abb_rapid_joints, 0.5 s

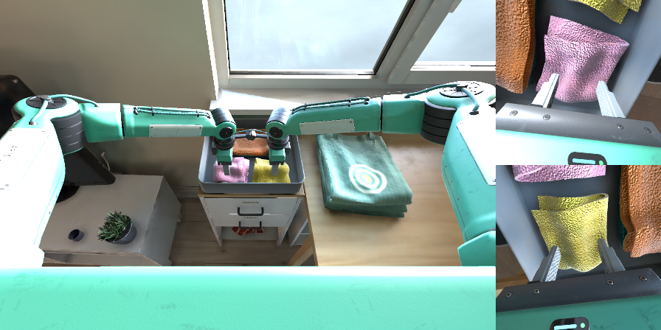R joints 84 24 -112 90 83 -65 -21, 585 -95 816, 0 0 -100, 100 0 0, 59. L joints 79 23 -106 89 79 -70 -21, 585 75 815, 0 0 -100, -100 1 0, 59. Torso joints 674. Base. Head 0 54. Camera 130 0 1454, 58 0 -82, 0 -100 0
T_ROB_R: MoveAbsJ [83.5,24.4,-112.3,90.2,83.1,-65.4,-21.2], vmax, fine, tool0;
T_ROB_R: g_MoveTo 58.7;
T_ROB_L: MoveAbsJ [79.0,23.4,-105.8,89.0,79.4,-69.8,-21.4], vmax, fine, tool0;
T_ROB_L: g_MoveTo 59.3;
Set_torso [673.5];
Set_base [0.0,0.0,0.0];
Set_head [0.0,54.3];

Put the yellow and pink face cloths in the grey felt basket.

T_ROB_R: MoveAbsJ [88.7,26.2,-110.3,91.3,88.0,-69.3,-24.0], vmax, fine, tool0;
T_ROB_L: MoveAbsJ [84.2,24.8,-103.8,90.1,84.2,-74.1,-23.6], vmax, fine, tool0;
Set_base [0.0,-0.1,0.0];
